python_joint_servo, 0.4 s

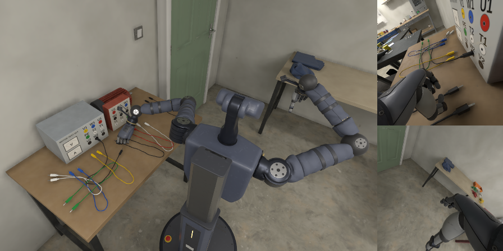R joints 118 47 -78 107 -94 96 -121, 506 -186 396, 0 0 -100, 100 0 0, 96, tips 15 -12 123, 21 106 124, 4 106 125, -13 107 122, -28 104 102. L joints 75 19 108 108 -103 -56 73, 70 636 25, -3 21 -98, 99 14 0, 6, tips 18 -32 106, 18 -63 108, 6 -43 74, -10 -41 66, -21 -39 60. Torso joints 662. Base. Camera -623 -150 1107, 66 32 -68, 49 -87 7
right.servo_j([2.058, 0.822, -1.368, 1.859, -1.649, 1.684, -2.120])
right.gripper.move(0.096)
right.move_thumb(0.015, -0.012, 0.123)
right.move_index(0.021, 0.106, 0.124)
right.move_middle(0.004, 0.106, 0.125)
right.move_ring(-0.013, 0.107, 0.122)
right.move_little(-0.028, 0.104, 0.102)
left.servo_j([1.311, 0.325, 1.879, 1.890, -1.797, -0.975, 1.276])
left.gripper.move(0.006)
left.move_thumb(0.018, -0.032, 0.106)
left.move_index(0.018, -0.063, 0.108)
left.move_middle(0.006, -0.043, 0.074)
left.move_ring(-0.010, -0.041, 0.066)
left.move_little(-0.021, -0.039, 0.060)
torso.move(0.662)
base.move(0.000, 0.000, 0.000)

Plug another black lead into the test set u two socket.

right.servo_j([2.059, 0.821, -1.368, 1.859, -1.649, 1.685, -2.119])
left.servo_j([1.290, 0.346, 1.894, 1.846, -1.798, -0.981, 1.306])
left.move_thumb(0.018, -0.031, 0.106)
left.move_index(0.017, -0.062, 0.108)
left.move_little(-0.022, -0.039, 0.060)
